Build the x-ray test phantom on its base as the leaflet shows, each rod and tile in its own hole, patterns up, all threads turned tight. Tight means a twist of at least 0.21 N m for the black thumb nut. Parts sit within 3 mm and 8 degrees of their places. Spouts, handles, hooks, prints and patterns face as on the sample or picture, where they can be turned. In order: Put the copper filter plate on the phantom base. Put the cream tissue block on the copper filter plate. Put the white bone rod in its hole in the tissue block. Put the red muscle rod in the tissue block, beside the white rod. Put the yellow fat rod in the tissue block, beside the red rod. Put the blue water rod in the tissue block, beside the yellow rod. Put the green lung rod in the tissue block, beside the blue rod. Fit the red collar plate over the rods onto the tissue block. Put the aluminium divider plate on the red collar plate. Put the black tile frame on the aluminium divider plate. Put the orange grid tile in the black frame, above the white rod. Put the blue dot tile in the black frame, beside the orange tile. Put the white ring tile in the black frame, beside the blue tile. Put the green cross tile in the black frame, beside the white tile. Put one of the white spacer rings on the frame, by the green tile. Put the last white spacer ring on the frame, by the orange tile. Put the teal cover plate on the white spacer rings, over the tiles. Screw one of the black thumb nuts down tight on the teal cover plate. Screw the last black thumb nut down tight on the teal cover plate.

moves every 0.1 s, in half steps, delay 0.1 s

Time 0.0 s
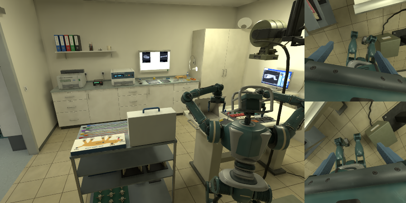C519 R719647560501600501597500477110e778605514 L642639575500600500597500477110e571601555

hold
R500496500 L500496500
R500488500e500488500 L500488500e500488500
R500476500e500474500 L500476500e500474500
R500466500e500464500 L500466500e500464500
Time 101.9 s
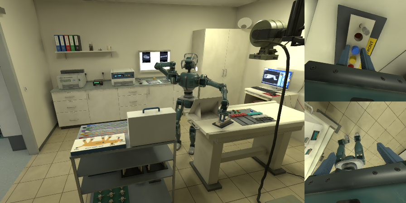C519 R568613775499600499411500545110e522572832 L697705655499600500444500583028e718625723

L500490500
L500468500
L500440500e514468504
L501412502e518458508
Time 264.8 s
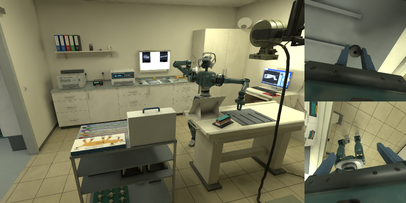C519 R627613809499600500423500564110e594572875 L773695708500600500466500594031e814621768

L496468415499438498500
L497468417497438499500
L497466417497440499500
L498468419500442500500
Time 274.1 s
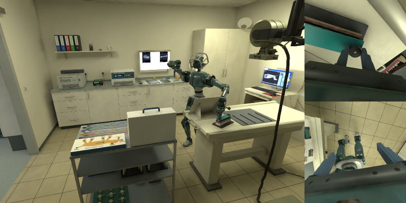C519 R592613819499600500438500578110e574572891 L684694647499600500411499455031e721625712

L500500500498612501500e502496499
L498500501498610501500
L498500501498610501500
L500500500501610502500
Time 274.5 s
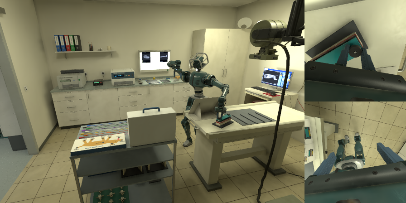C519 R592613819499600500438500578110e574572891 L684694647499600500407499536031e721625712

L500500500501610502500
L500500500498610501500e501498497
L500500500499610503500
L500500500499610503500
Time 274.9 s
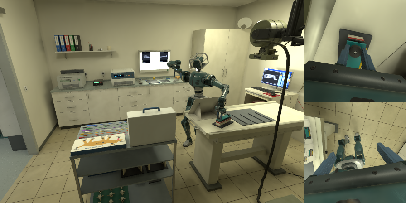C519 R592613819499600500438500578110e574572891 L684694647499600500465500593031e721625712

L500500500498610501500
L500500500498610501500
L500500500498610501500e499498498
L500500500498612501500
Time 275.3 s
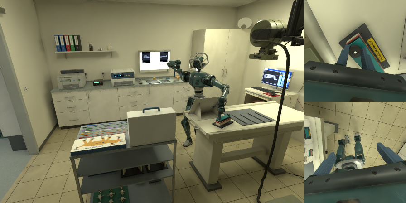C519 R592613819499600500438500578110e574572891 L684694647498600501545500589031e721626712

L500500500498612501500
L500500500497610502500
L500500500497610502500e503496498
L499500498498610501500
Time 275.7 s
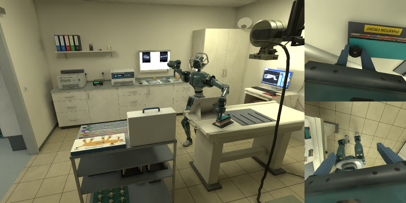C519 R592613819499600500438500578110e574572891 L684694647499600501597501526031e721626712

L499500498498604501510
L499500498499564503507
L502500499500522500500
hold
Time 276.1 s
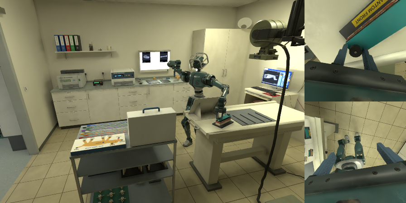C519 R592613819499600500438500578110e574572891 L684694647498600501594502467038e721626712

L500500500500492500500
L500500500500452500500
L500500500500408500500
L500500500500388500500e503494501
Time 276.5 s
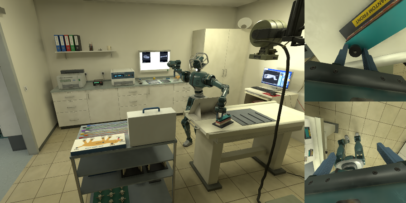C519 R592613819499600500438500578110e574572891 L684694647499600500600501491038e721626712

L500500500500384500500
L500500500500384500500
L500500500502386499500
L500500500502386499500
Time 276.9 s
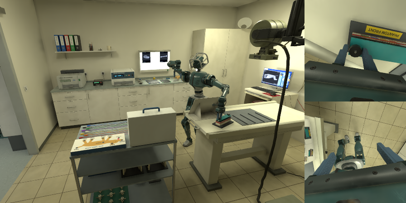C519 R592613819499600500438500578110e574572891 L684694647498600500571501570038e721626712

L500502500500384500500e499494498
L500500500500384500500
L500498500500386500500
L501500502502386499500
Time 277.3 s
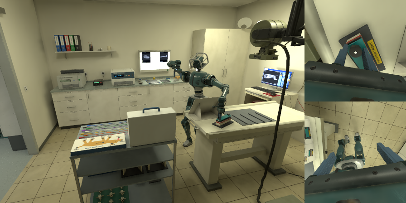C519 R592613819499600500438500578110e574571891 L684694647499600500492500600038e721625712

L501502502503384501500
L500500500500384500500
L500500500500386500500e498492497
L500500500500386500500
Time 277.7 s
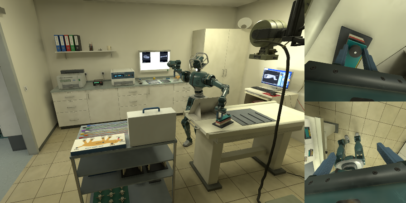C519 R592613819499600500438500578110e574572891 L684694647499600500418499558038e721625712

L500500500500384500500
L500500500502384499500
L500500500502386499500
L500500500500386500500
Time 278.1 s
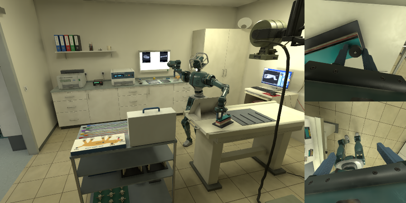C519 R592613819499600500438500578110e574572891 L684694647499600500403499475038e721625712

L500500500500384500500
L500500500500384500500e500494500
L500500500500386500500
L500500500500386500500
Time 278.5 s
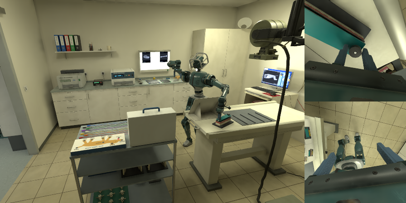C519 R592613819499600500438500578110e574571891 L684694647499600500457500410038e721625712

L500500500500392500490
L500500500500432500500
hold
hold
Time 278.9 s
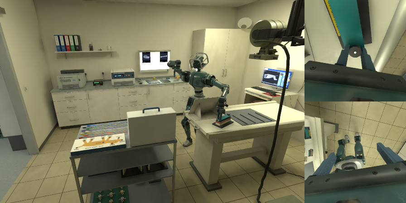C519 R592613819499600500438500578110e574571891 L684694647499600500518500402030e721625712

L500500500500508500500
L500500500500548500497
L500500500500592500500e496494497
L500500500500612500500
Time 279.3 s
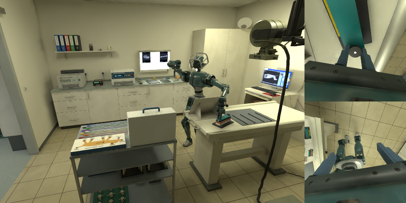C519 R592613819499600500438500578110e574571891 L684694647499600500493500400030e721625711

L500500500500614500500
L500500500500616500500
L500500500498616501500
L500500500499616503500
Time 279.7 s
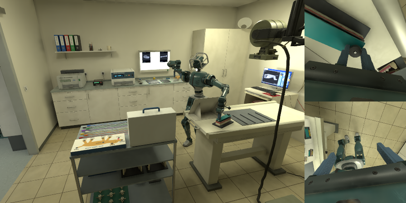C519 R592613819499600500438500578110e574571891 L684694647499600500419500441030e721625712

L500500500500616500500e500496500
L500500500500614500500
L500500500500614500500
L500500500500616500500
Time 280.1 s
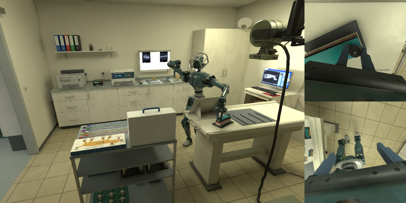C519 R592613819499600500438500578110e574572891 L684694647499600500403499523030e721625712

L500500500498616501500
L500500500498614501500
L500500500500614500500e497496499
L500500500500616500500
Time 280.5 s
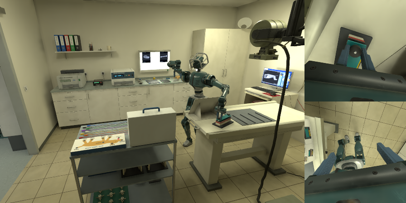C519 R592613819499600500438500578110e574572891 L684694647498600500455499589030e721625712

L500500500498616501500
L500500500498616501500
L500500500500616500500
L500500500498614501500e498496497
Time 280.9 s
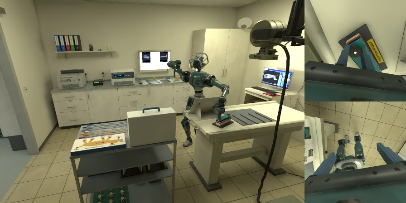C519 R592613819499600500438500578110e574572891 L684694647498600500540500592030e721626712

L500500500498614501500
L500500500498616501500
L500500500498616501500
L500500500498616501500
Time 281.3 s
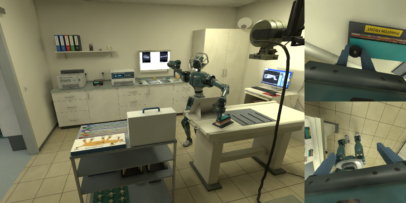C519 R592613819499600500438500578110e574572891 L684694647498600500596501528030e721626712

L500500500500608500500
L500500500500566500500
L500500500500524500500
hold
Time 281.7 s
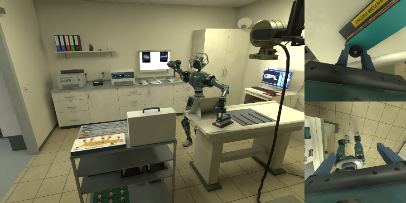C519 R592613819499600500438500578110e574572891 L684694647499600501594501467030e721627712

hold
L500500500500498500508
hold
hold
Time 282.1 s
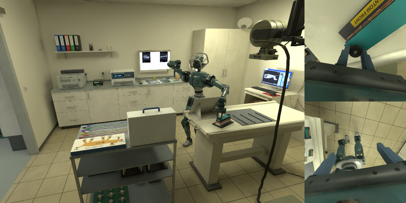C519 R592613819499600500438500578110e574572891 L684694647499600501594501467035e721627712

hold
L500500500500492500500
L499500498500452500500e497492499
L500500500500408500500
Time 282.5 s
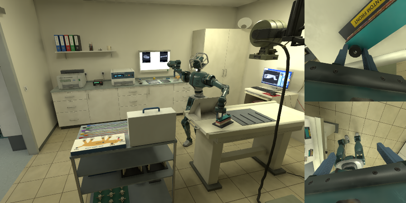C519 R592613819499600500438500578110e574572891 L684694647499600501596501474038e721626712

L500500500500386500500
L500500500500382500500
L500500500500384500500
L500500500502384499500e497496499
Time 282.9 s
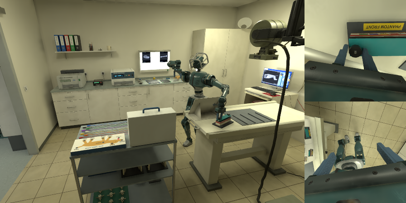C519 R592613819499600500438500578110e574572891 L684694647498600500584501555038e722626712

L500500500502384499500
L500500500500384500500
L500500500500382500500
L500500500502382499500
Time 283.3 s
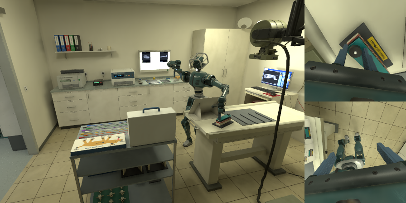C519 R592613819499600500438500578110e574572891 L684694647498600500511501599038e722626712

L500500500502384499500e498496501
L500500500500384500500
L502500499500382500500
L503500501502382499500e497496499
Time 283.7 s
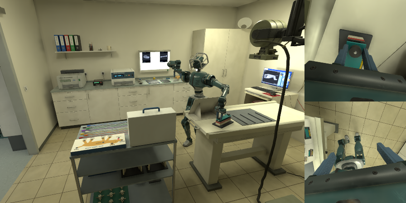C519 R592613819499600500438500578110e574572891 L684694647499600500430499572038e721626712

L500500500502384499500
L498500501500384500500
L500502500500384500500
L500500500500382500500
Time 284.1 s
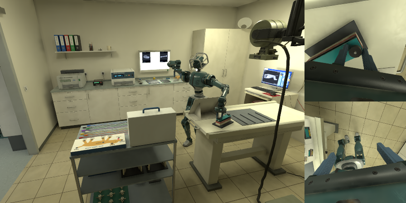C519 R592613819499600500438500578110e574572891 L684694647499600500400499491038e721625712

L500500500500382500500e500494500
L500500500500384500500
L500498500501384502500
L500500500502384499500
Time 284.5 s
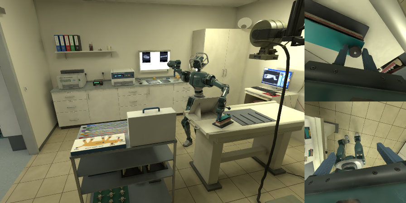C519 R592613819499600500438500578110e574571891 L684694647499600500444499417038e721625712

L500500500502382499500
L498500501500382500500e503494501
L500500500500384500500
L500500500500392500490
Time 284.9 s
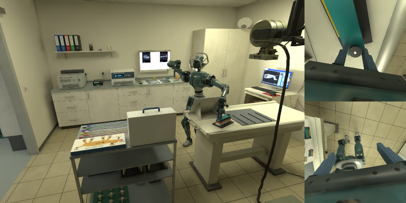C519 R592613819499600500438500578110e574572891 L684694647499600500529501404038e721625711

L500500500500432500500
L500500500500476500500
hold
L500500500500508500500
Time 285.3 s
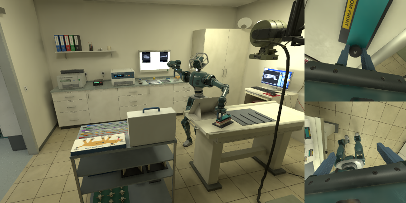C519 R592613819499600500438500578110e574572891 L684694647498600500565501424030e721625712

L500500500500550500497
L500500500500594500500
L500500500500614500500e497496499
L500500500500616500500
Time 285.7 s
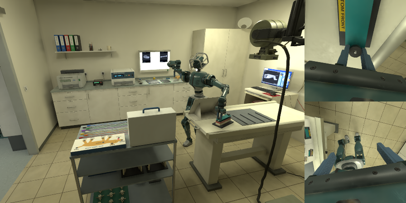C519 R592613819499600500438500578110e574572891 L684694647499600501523501403030e721625711

L500500500498616501500
L500500500498618501500
L502500499500618500500
L502500499500616500500e497496499
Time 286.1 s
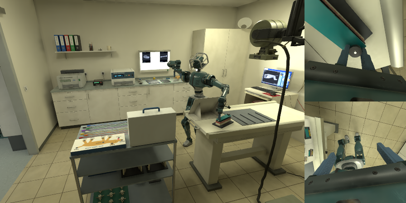C519 R592613819499600500438500578110e574572891 L684694647499600500439499421030e721626712

L500500500498616501500
L500500500498618501500
L500500500500618500500
L500500500500616500500
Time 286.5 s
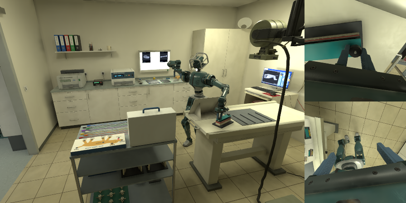C519 R592613819499600500438500578110e574572891 L684695647499600500400499497030e721625712

L499500498498616501500
L499500498498618501500e499496498
L500500500500618500500
L500500500500616500500
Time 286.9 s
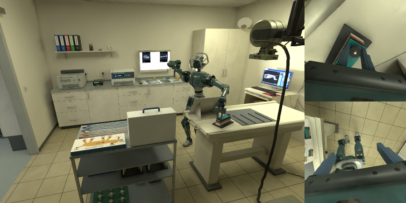C519 R592613819499600500438500578110e574572891 L684695647499600500434499575029e721625712

L500500500498616501500
L500500500498618501500
L502500499500618500500e498494501
L502500499500616500500
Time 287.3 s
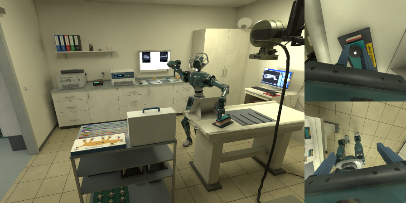C519 R592613819499600500438500578110e574572891 L684695647498600500517500599029e721626712

L502500499498616501500
L502500499498618501500
L502500499498618501500
L501500497498616501500
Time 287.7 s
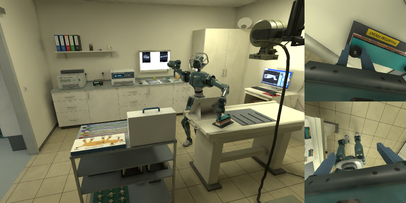C519 R592613819499600500438500578110e574572891 L684695647498600501587501549029e721626712

L501500497498616501500
L499500498498610501500e501492502
L499500498498568501500
L499500498498524501500
